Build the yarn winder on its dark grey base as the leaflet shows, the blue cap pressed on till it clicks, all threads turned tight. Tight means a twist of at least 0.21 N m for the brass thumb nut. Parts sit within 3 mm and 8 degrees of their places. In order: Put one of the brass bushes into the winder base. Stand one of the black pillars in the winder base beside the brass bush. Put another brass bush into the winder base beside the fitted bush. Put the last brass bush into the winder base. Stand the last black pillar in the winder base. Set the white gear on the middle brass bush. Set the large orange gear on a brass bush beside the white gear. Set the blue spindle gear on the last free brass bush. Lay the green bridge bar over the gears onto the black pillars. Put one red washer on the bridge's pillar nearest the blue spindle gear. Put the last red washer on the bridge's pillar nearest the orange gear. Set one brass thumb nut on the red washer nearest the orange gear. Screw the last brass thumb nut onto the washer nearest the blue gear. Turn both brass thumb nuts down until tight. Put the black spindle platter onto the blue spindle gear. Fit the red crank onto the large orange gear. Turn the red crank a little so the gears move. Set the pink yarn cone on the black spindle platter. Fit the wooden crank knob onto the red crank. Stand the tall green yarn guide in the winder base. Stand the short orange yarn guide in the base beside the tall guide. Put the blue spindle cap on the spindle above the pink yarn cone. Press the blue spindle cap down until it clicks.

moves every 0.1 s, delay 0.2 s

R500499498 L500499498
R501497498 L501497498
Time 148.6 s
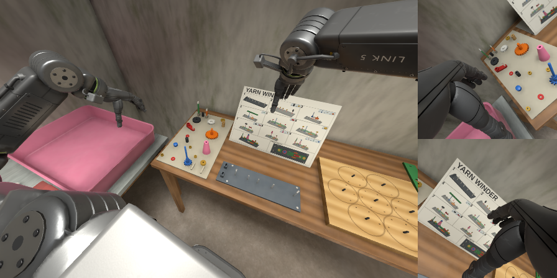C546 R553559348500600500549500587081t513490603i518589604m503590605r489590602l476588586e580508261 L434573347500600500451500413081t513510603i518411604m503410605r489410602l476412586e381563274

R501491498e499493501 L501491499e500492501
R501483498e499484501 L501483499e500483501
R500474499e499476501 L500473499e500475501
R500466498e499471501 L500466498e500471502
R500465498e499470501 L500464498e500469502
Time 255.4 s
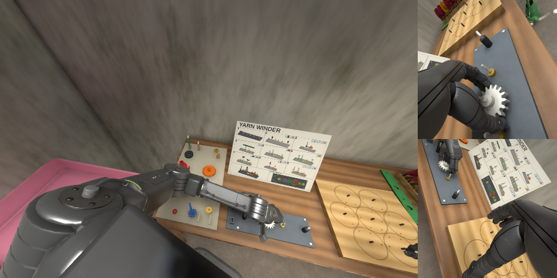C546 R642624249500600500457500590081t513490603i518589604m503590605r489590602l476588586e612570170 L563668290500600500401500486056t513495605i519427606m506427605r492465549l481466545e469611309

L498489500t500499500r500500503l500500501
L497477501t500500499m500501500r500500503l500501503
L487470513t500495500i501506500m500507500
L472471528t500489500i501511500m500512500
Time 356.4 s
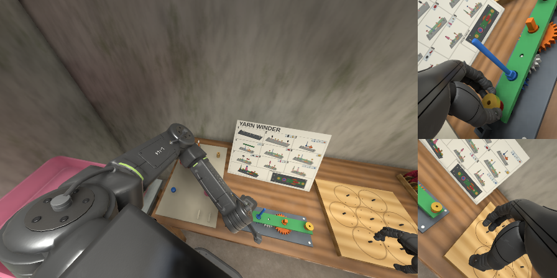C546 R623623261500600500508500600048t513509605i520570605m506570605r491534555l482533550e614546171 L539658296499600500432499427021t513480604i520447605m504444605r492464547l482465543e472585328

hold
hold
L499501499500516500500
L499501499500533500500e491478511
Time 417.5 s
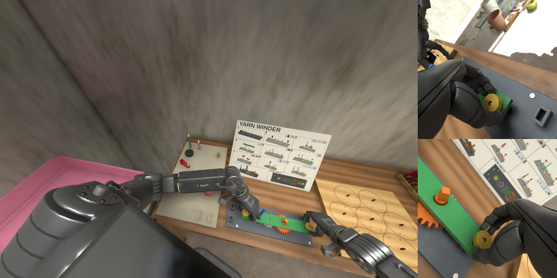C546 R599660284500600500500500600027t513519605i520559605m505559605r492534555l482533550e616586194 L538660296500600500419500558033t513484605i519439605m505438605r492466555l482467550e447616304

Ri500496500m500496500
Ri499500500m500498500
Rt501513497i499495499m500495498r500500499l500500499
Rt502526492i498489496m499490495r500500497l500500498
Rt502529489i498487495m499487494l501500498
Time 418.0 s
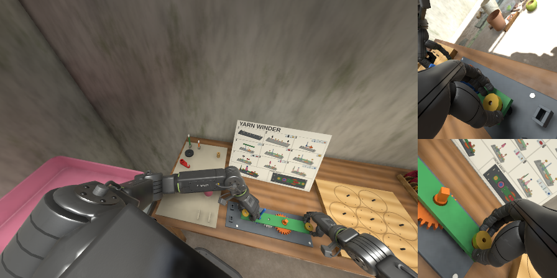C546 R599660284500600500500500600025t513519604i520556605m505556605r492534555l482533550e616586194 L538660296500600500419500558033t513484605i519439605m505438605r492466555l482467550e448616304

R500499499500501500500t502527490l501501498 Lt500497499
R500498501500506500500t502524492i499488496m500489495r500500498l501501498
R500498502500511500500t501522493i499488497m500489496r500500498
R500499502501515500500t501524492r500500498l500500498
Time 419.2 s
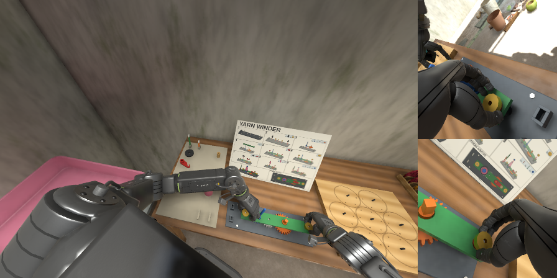C546 R599660284500600500536500593021t506521604i520552604m506555605r492535548l482535543e612593193 L539660296500600500419500558033t513483604i519439605m505438605r492466555l482467550e448616304

R502499500500512500500t514533486 Lt500497500
R502499499500509500500t516533486r499501499
R502499499500508499500
R500500499500498500500t517534485
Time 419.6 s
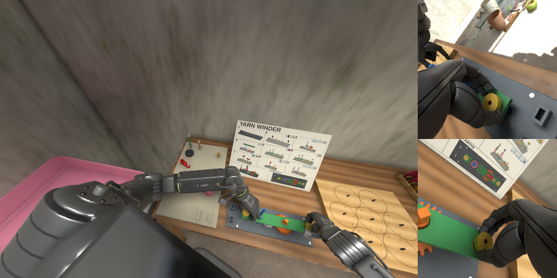C546 R599660284500600500548500588020t505521604i520552604m506555605r492536547l482535543e610596194 L539660296500600500419500558032t512483605i519439605m505438605r492466555l482467550e448616304

hold
Rt518534485m498484493 Lt500498500
hold
hold
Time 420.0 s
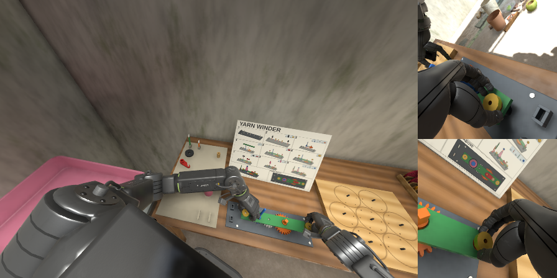C546 R599660284500600500547500588020t507521604i520552605m505555605r491536547l482535543e610596194 L539660296500600500419500558033t512483605i519439605m505438605r492466555l482467550e448616304

R500499500500493500500t518534484i497486494m501486493 Lt500497499
R500499500500486500500t513526491i497489496m501489495
R500499500500486500500t505509498i499496499m500496499
Rt498500500i500501500m499500500
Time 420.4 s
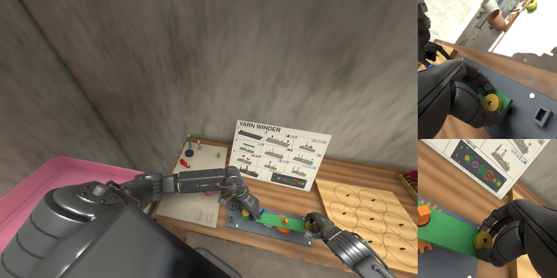C546 R599660284500600500541500591021t510521604i520553605m504554605r491536547l482535543e611595193 L539660296500600500419500558033t513484605i519439605m505438605r492466555l482467550e448616305

Rt498499500m500502500
R499500500t499499500i500502500m500502500
Rt499499499i500502500m500503500
Rt500496499i500506500m500506500r500499501l500500501
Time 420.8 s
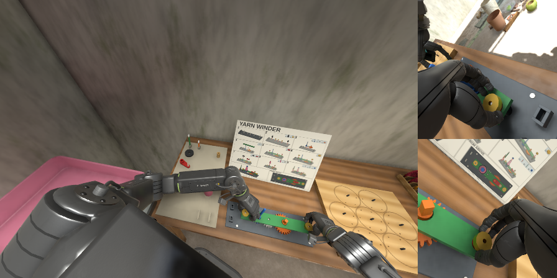C546 R599660284499600500534501594025t508518604i521555605m503556605r491536547l482535543e612593193 L539660296500600500419500558033t513484604i519439605m505438605r492466555l482467550e448616304

Rt503497500m501505500
Rt504499500i499505500r500498505l500498504
Rm502502500r500499503l500499503
Rt502502500r500499506l501499505
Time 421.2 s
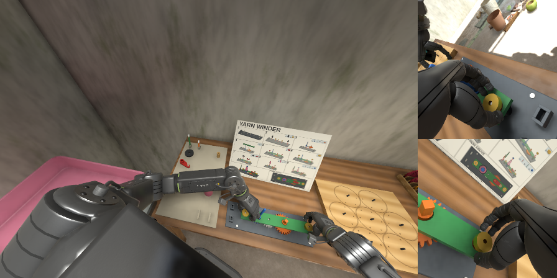C546 R599660284499600500534501594034t510515604i520561605m504561605r491535549l481534544e612593193 L538660296500600500419500558033t513484604i519439605m505438605r492466555l482467550e448616304

hold
Rr500500504l501499503
Rl500500501
Rl500500501
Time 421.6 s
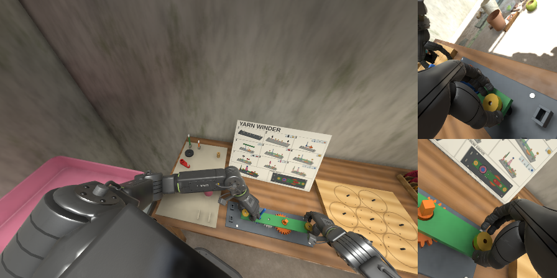C546 R598660284499600500534501594034t512516604i520562605m505562605r491534555l482533549e612593193 L538660296500600500419500558033t513484604i519439605m505438605r492466555l482467550e448616304

Lt500496500
hold
L499498499
L499489499
L499477499
L500461500e501487517
L500448500t499498499e502479526
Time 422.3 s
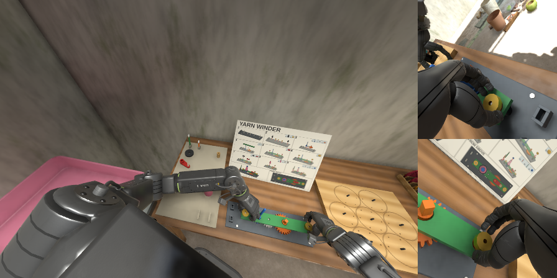C546 R598660284499600500534501594034t512516604i520562605m505562605r491534555l482533550e612593193 L538658296500600500419500558033t513483605i519439605m505438605r492466555l482467550e447615305

L499440499t500502500e503468537
L498437499t500503500e504460541
L498440499e505459538
L498446499e506460533
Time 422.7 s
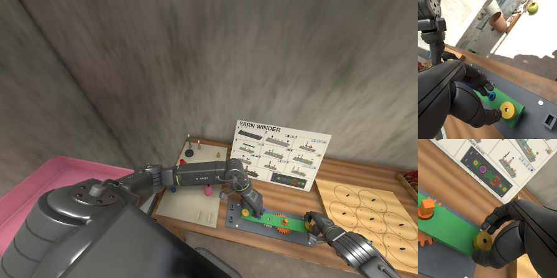C546 R598660284499600500534501594034t512516604i520562605m505562605r491534555l482533550e612593193 L539643296500600500419500558031t512481604i519438605m505438605r492466555l482467550e448607314

L498462499e504471523
hold
hold
L499497500
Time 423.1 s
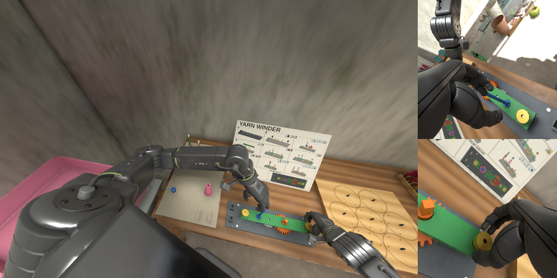C546 R598660284499600500534501594034t512516604i520562605m505562605r491534555l482533550e612593193 L538627296500600500419500558032t513483604i519438605m505438605r492466555l482467550e449597323

hold
hold
R504487494500498500500
R510473488500497500500
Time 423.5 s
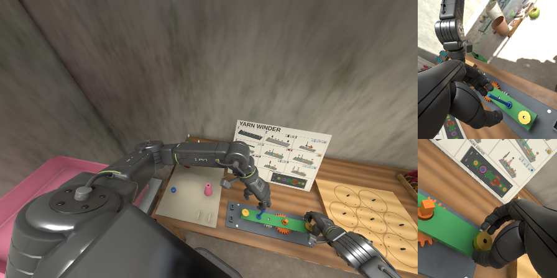C546 R598660284499600500534501594034t512516604i520562605m505562605r491534555l482533550e612593193 L538626296500600500419500558032t513483604i519438605m505438605r492466555l482467550e449596323

R519457480500493500500
R526447473500490500500
R532442468500488500500
R535440465501487500500
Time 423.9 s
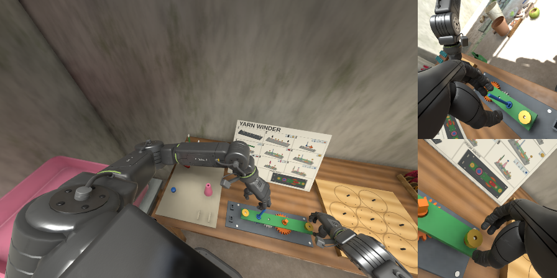C546 R602652280500600500530501595034t512516604i520562605m505562605r491534555l482533550e616582188 L538626296500600500419500558032t513483604i519438605m505438605r492466555l482467550e449596323

R537441463500487500500
R537443463501488500500
R535451466501489500500
R530461471501492500500
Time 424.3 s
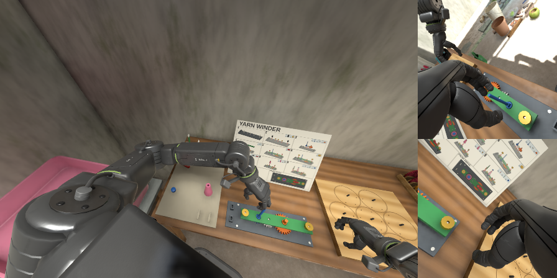C546 R613634270500600500517500599034t512516604i520562605m505562605r491534555l482533550e617559177 L538626296500600500419500558032t513483604i519438605m505438605r492466555l482467550e449596323

R521475480
R511486489500497499500
hold
hold
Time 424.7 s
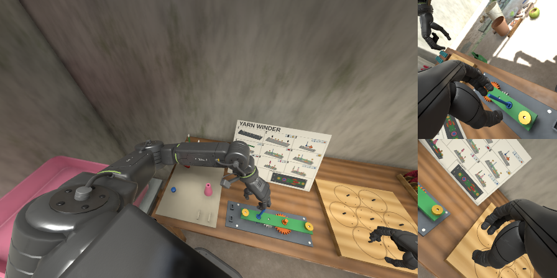C546 R622623262500600500508500600034t512516604i520562605m505562605r491534555l482533550e615545172 L538626296500600500419500558032t512483604i519438605m505438605r492466555l482467550e449596323

R499499500500500500500
hold
hold
Li500499500
Lt500503501i500495501m500503498
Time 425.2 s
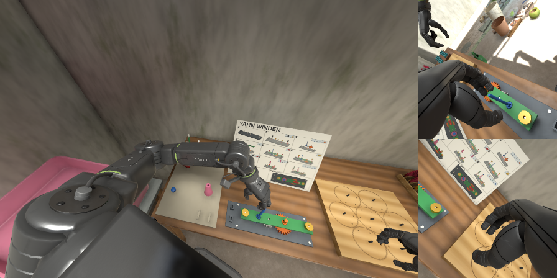C546 R623622261500600500507500600034t512516604i520562605m505562605r491534555l482533550e614545172 L538626296500600500419500558032t513483604i519438605m505438605r492466555l482467550e449596323

Lt500512502i498487502m499514489
Lt500520501i496482501m499524473
Lt500523498i495479498m500520466
Li495485497m501510471
Lm501502487
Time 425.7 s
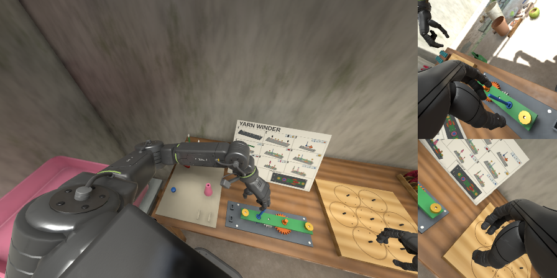C546 R623622261500600500507500600034t512516604i520562605m505562605r491534555l482533550e614545172 L538626296500600500419500558046t512498606i517422607m504458586r492466555l482467550e449596323

Lm501501494
Lm500500497
hold
L500498498498500498500
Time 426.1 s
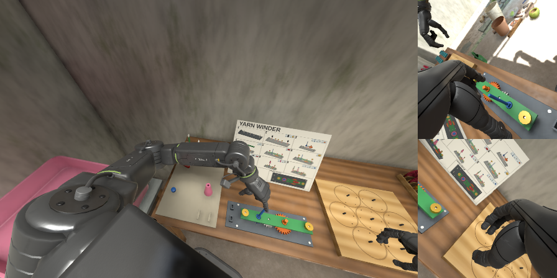C546 R623622261500600500507500600034t512516604i520562605m505562605r491534555l482533550e614545172 L538626296500600500419500558060t512510603i513412604m505464565r492466555l482467550e449596323

L502494494495501495500
L507488490489501489500e493503497
L512479487482501482500e489504495
L517468488475499474500e484506493
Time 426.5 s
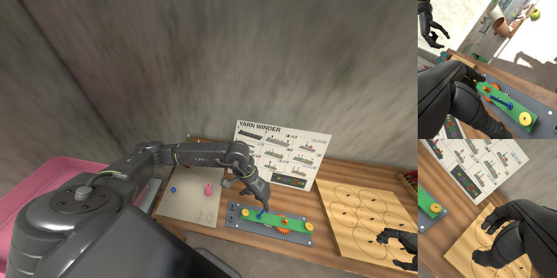C546 R623622261500600500507500600034t512516604i520562605m505562605r491534555l482533550e614545172 L539625295503600497419504558060t512510603i513412604m505463563r492466555l482467550e448597323

L521454496470494466500e479508491
L524442511467486459500e475509488
L524432535465474455500e471510486
L518431565465461455500e468510483
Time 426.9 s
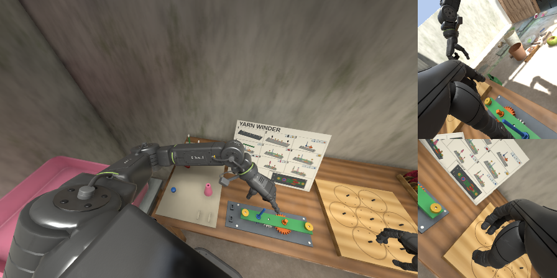C546 R623622261500600500507500600034t512516604i520562605m505562605r491534555l482533550e614545172 L546615291529592473424540552060t512510603i513412604m505463563r492466555l482467550e443599321

L507439597467448460500e466509482
L489458627468436469500e465508480
L467485648469427482500e464506479
L438514659466422495500e463504478
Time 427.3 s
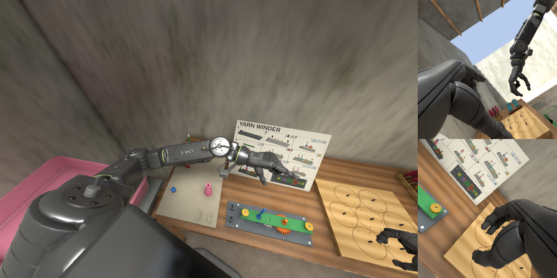C546 R623622261500600500507500600034t512516604i520562605m505562605r491534555l482533550e614545172 L553593310577554467443582502060t512510603i513412604m505463563r492466555l482467550e433601316

L406538660460421506500e461501477
L377554645454424513500e461497477
L360562617451430515500e462493478
L357564582450440516500e465491480
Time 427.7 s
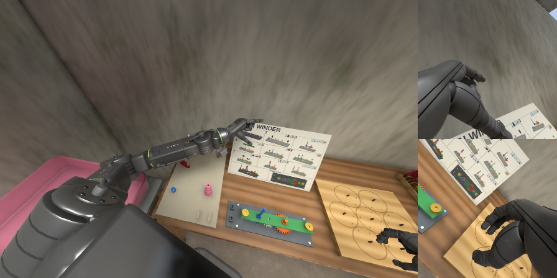C546 R623622261500600500507500600034t512516604i520562605m505562605r491534555l482533550e614545172 L536595360587545519476573436060t512510603i513412604m505463563r492466555l482467550e421601309

L367560548452450516500e470490483
L384551522456460515500e475490486
L407540503462470512500e481490489
L430528494470479509500e486492492
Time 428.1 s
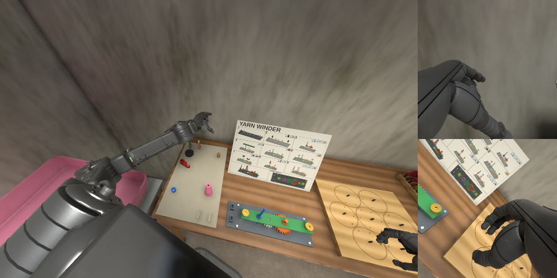C546 R623622261500600500507500600034t512516604i520562605m505562605r491534555l482533550e615545171 L493615387559573535519530406060t512510603i513412604m505463563r492466555l482467550e410597304

L452518491479486507500e490494495
L472510493487492504500
hold
hold
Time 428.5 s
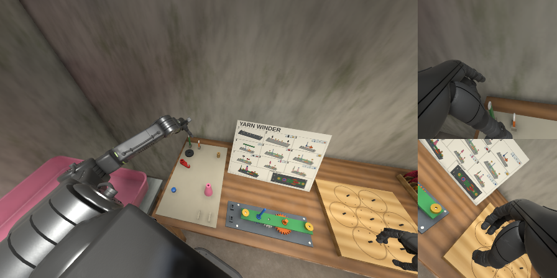C546 R623622261500600500507500600034t512516604i520562605m505562605r491534555l482533550e615545172 L471624386545587522539503408060t512510603i513412604m505463563r492466555l482467550e406595301

hold
L499499499
hold
hold
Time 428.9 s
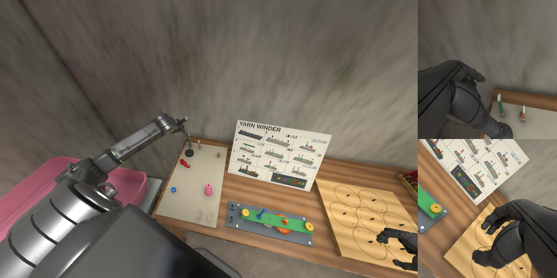C546 R623622261500600500507500600034t512516604i520562605m505562605r491534555l482533550e615545172 L468625385543588519541500409060t512510603i513412604m505463563r492466555l482467550e406595301

hold
L499510499t500497501i500503501
L499522499t500492501i500505501
L500539499t500490501i500505501
L500551499t500494500i500504500
L500560499t500497500i500501499
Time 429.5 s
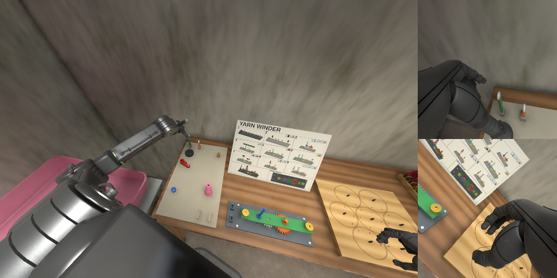C546 R623622261500600500507500600034t512516604i520562605m505562605r491534555l482533550e615545172 L468630386543588519541500409050t513503605i513419606m505463563r492466555l482467550e407597300

L499563499i500499499
L499564498i500497498e518523490
L499562498i500497498e520522491
L499555498i500497498e519519493
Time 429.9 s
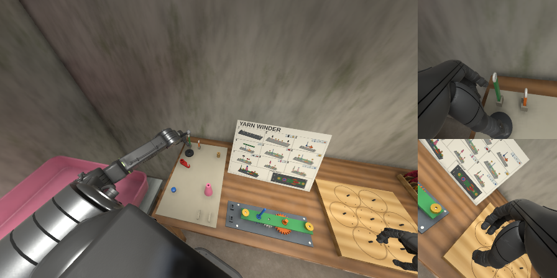C546 R623622261500600500507500600034t512516604i520562605m505562605r491534555l482533550e615545172 L468649386543588519541500409045t513500605i513423607m505463563r492466555l482467550e412605297

L500545498t500496500e517516495
L500529498t500485500i500508501m500500498r500500498l500500498
L500515499t500501500i500496498m500500499r499500500l500500499
Li500494498
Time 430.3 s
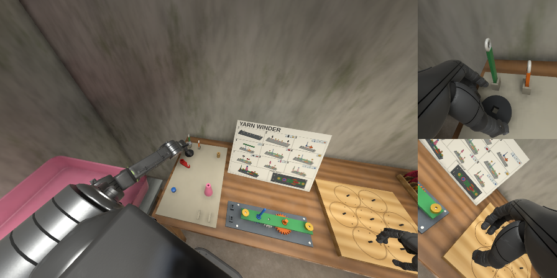C546 R623622261500600500507500600034t512516604i520562605m505562605r491534555l482533550e615545172 L468665385543588519541500409039t513495605i513425607m505463562r492466555l482467550e417610295

Li500491497m500500501r500500501l500500501
Li500495498
Li500496498
Li500496498
Lt500489501i500504501m500500499r500500499l501500499
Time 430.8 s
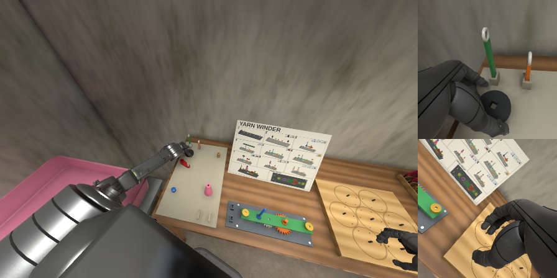C546 R623622261500600500507500600034t512516604i520562605m505562605r491534555l482533550e615545172 L469666385543588519541500409045t513500605i513423607m505463562r492466555l482467550e417610295

Lt501475499i501518501m500500497r500500497l501500498
Lt502464495i502531498
Lt500510499i499488497m500500501r500500501l500500501
Lt500521500i499482497
Lt499506501i499498498
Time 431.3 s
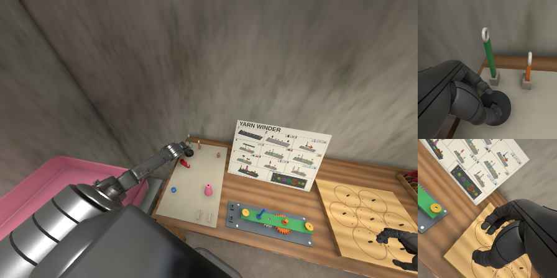C546 R623622261500600500507500600034t512516604i520562605m505562605r491534555l482533550e615545172 L469666385543588519541500409010t514475604i514443608m505463560r492466553l482467549e417610295

Lt500497499i500508498
L499501500500497501500t500500499i500502499
L499502500500493501500t500511500i500489500
L500503501500492500500t500513500i500487500
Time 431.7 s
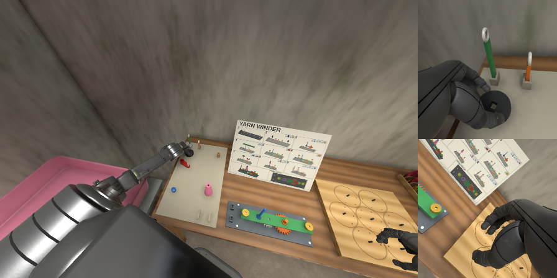C546 R623622261500600500507500600034t512516604i520562605m505562605r491534555l482533550e615545172 L468666385543588519542500409026t513487604i513435605m505463562r492466555l482467550e418611294

L500504501500493500500
L500506501
L499507500
L499507499
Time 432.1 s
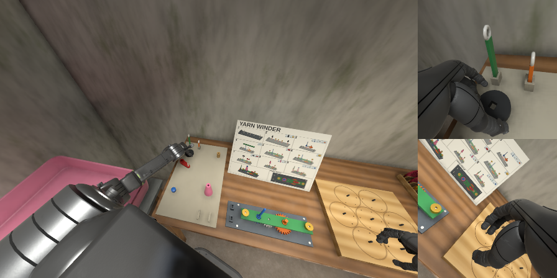C546 R623622261500600500507500600034t512516604i520562605m505562605r491534555l482533550e615545172 L468667386541588522548500412044t513499605i513422605m505463562r492466555l482467550e420613294

L499507499
L499507499
L499507499
L500505499
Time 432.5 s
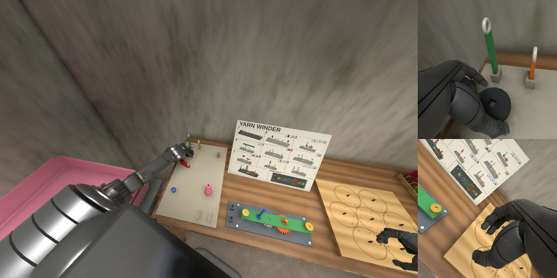C546 R623622261500600500507500600034t512516604i520562605m505562605r491534555l482533550e615545172 L468670386541588523549500413045t513500604i513422605m505463562r492466555l482467550e422614293

hold
L500499499
Lt499500500
hold
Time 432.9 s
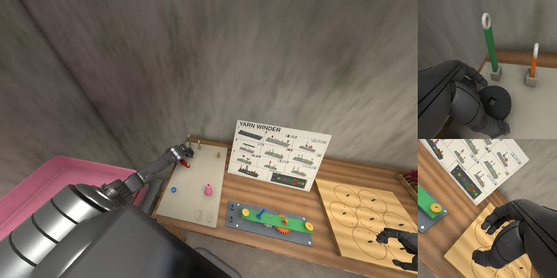C546 R623622261500600500507500600034t512516604i520562605m505562605r491534555l482533550e615545172 L468671386541588523549500413045t514500604i513422605m505463562r492466555l482467550e422614294

Lt499500500
Lt499500500
hold
L499500500t500495500i500506500
Lt500495500
Lt500495500i500505500
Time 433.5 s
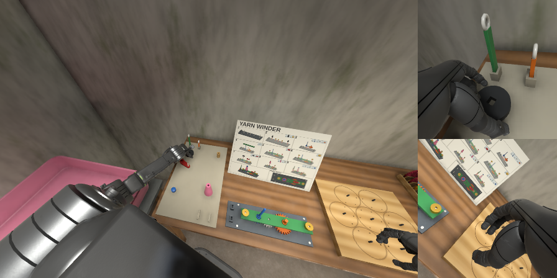C546 R623622261500600500507500600034t512516604i520562605m505562605r491534555l482533550e615545172 L468670386541588523549500413045t513500604i513422605m505463562r492466555l482467550e422614293

Lt499495500i499505500
Li499506500
Lt500496500
Li501504500
Lt500488500i501512499m500500498r500500498l500500498
Lt501480498i502520497m500500497
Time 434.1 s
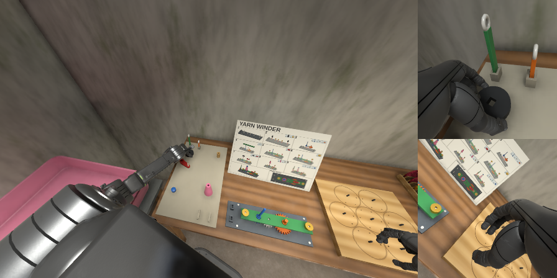C546 R623622261500600500507500600034t512516604i520562605m505562605r491534555l482533550e615545172 L468670386541588523549500413036t513495604i513430605m505463562r492466555l482467550e422614294

Lt501478498i502521497r500500497
Lt501476497i502522496m500500497l501500498
Lt500476497r500500498
Lm500500497r500500498l501499498
Lt500477497r500500498l500500498
hold
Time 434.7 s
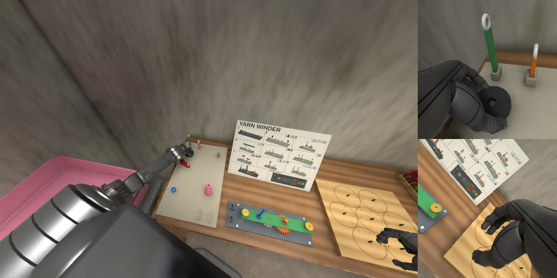C546 R623622261500600500507500600034t512516604i520562605m505562605r491534555l482533550e615545172 L468670386541588523549500413034t513494605i513431605m505463557r492466551l483466546e422614294

Lm500500498r500500498l500500498
hold
L503496495
L510490487m500499498r500499499l500499499
L518484480501503500500
L523482474501510500500
L528481468500517500500
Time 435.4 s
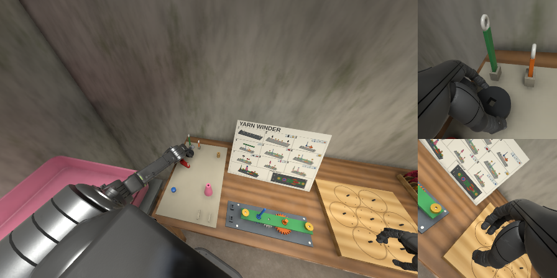C546 R623622261500600500507500600034t512516604i520562605m505562605r491534555l482533550e615545171 L470669384541589523549500413034t513494605i513431605m505462553r492466548l482466544e421614292

L535479461500521500500t502477497r499499499l500499499
L540477455500523500500e482490497
L545476451500523500500e485491498
L546476449499523499500
